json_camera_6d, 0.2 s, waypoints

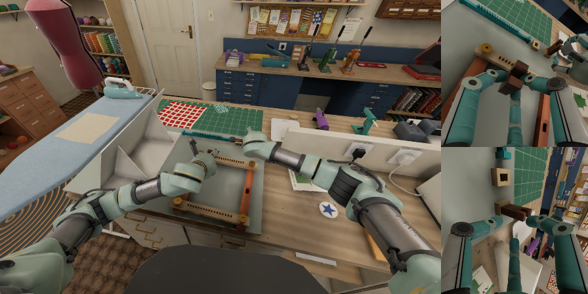R 155 -34 799, 17 -13 98, 58 -79 -20, 42, tips 0 -29 146, 25 15 147, -25 14 147. L -38 49 676, 21 -14 97, 61 -75 -24, 19, tips 0 17 146, 19 -11 147, -13 -5 145. Base. Head 7 44. Camera 1541, 0 -71 -70
{"right": {"position": [0.155, -0.034, 0.799], "rotation": [-0.794, -0.605, 0.058, 0.584, -0.786, -0.205], "gripper": 0.042, "thumb": [0.000, -0.029, 0.146], "index": [0.025, 0.015, 0.147], "middle": [-0.025, 0.014, 0.147]}, "left": {"position": [-0.038, 0.049, 0.676], "rotation": [-0.765, -0.641, 0.070, 0.611, -0.755, -0.239], "gripper": 0.019, "thumb": [0.000, 0.017, 0.146], "index": [0.019, -0.011, 0.147], "middle": [-0.013, -0.005, 0.145]}, "base": [0.000, 0.000, 0.000], "head": [0.114, 0.775]}

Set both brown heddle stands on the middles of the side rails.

{"right": {"position": [0.151, -0.040, 0.822], "rotation": [-0.774, -0.631, 0.051, 0.607, -0.762, -0.224], "gripper": 0.042, "thumb": [0.000, -0.030, 0.146], "index": [0.024, 0.014, 0.146], "middle": [-0.025, 0.014, 0.147]}, "left": {"position": [-0.040, 0.052, 0.673], "rotation": [-0.761, -0.645, 0.070, 0.616, -0.752, -0.236], "gripper": 0.004, "thumb": [0.000, 0.015, 0.145], "index": [0.013, -0.007, 0.145], "middle": [-0.010, -0.007, 0.145]}, "base": [0.000, 0.000, 0.000], "head": [0.114, 0.775]}
